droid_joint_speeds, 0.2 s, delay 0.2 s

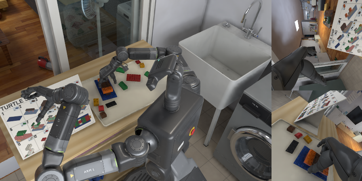R joints 81 48 -77 95 92 -59 -18, 518 -151 91, 0 0 -100, 48 87 0, 59, tips 15 -6 125, 14 92 125, 6 44 74, -10 40 66, -22 39 59. L joints 98 63 -45 126 52 -110 1, 425 371 412, 37 69 -63, -92 36 -15, 96, tips 15 12 123, 21 -106 124, 4 -106 125, -13 -107 122, -28 -104 102. Torso joints 275. Base. Camera -268 670 1201, 40 -57 -72, -80 -60 4

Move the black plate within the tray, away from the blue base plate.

[0.00, -0.28, 0.15, -0.36, 0.59, -0.66, -1.35, 0.64, 0.003, 0.042, -0.058, 0.007, -0.035, -0.019, 0.000, 0.000, 0.000, 0.000, 0.000, 0.000, 0.000, 0.000, 0.000, 0.00, 0.00, 0.00, 0.00, 0.00, 0.00, 0.00, 0.00, 0.000, 0.000, 0.000, 0.000, 0.000, 0.000, 0.000, 0.000, 0.000, 0.000, 0.000, 0.000, 0.000, 0.000, 0.000, -0.001, 0.000, 0.000, 0.00]
